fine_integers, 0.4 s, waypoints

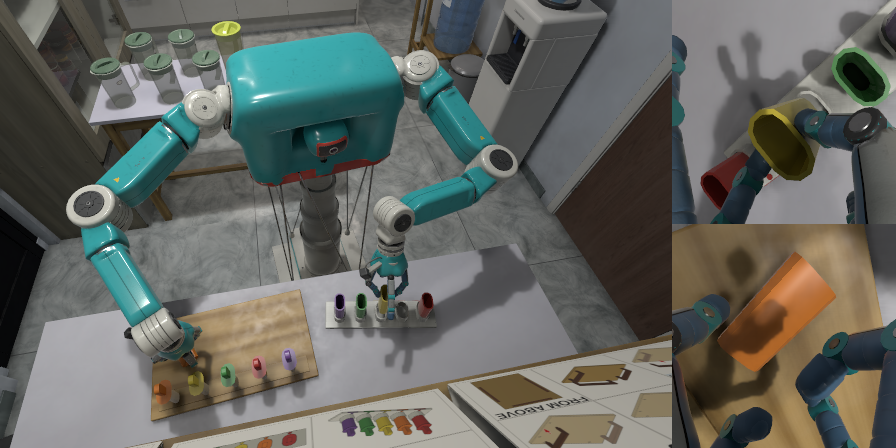R 456 -454 851, -22 -9 -97, -39 92 0, 57, tips 0 -50 123, 19 0 91, 0 20 124, -19 0 91. L 498 46 923, 41 -12 -90, -27 -96 1, 21, tips 0 18 123, 76 0 122, 0 -16 123, -75 0 122. Base. Camera 810 -175 1732, -55 16 -82, 28 96 0
45645,-45396,85073,5860,-28484,640,5664,0,-4986,12318,1937,0,9134,0,2018,12352,-1937,0,9134,49822,4571,92263,29719,-4123,6706,2108,0,1804,12258,7575,0,12204,0,-1643,12250,-7512,0,12210,0,0,0

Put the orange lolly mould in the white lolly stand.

45918,-45271,81600,5776,-28562,561,5650,0,-4969,12319,1947,0,9127,0,2107,12364,-1947,0,9127,49758,4474,87946,29711,-4129,6720,622,0,559,11677,7541,0,12219,0,36,11377,-7504,0,12216,-1,-1,1
